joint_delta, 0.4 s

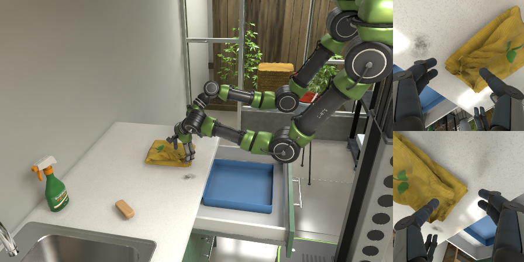R joints -4 24 79 35 -63 135, 693 -102 214, 15 15 -98, -70 -68 -21, 74, tips 0 -46 146, 12 45 147, -12 45 147. L joints -10 25 77 28 -57 144, 699 58 214, 16 -13 -98, 75 -63 21, 79, tips 0 49 145, 12 -48 146, -12 -47 147. Torso joints 735. Base. Camera 331 1169 994, 22 -84 -50, -97 -23 -5

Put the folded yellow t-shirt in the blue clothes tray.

R492512449490527487496t500504500i500497500m500497500 L498511452498518490501t500500500i500500500m500500500 B500500500
